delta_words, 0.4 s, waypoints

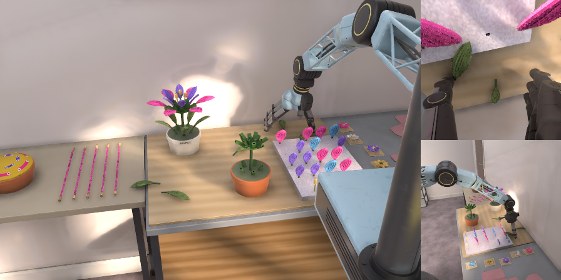R 291 817 1470, -13 97 22, -99 -15 8, 152, tips 0 -92 176, 30 90 178, 0 90 178, -30 90 178. Camera 864, -2 51 86, 100 3 0

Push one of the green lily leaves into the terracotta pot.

R left 24 down 1 away 14t500500500i500500500m500500500r500500500
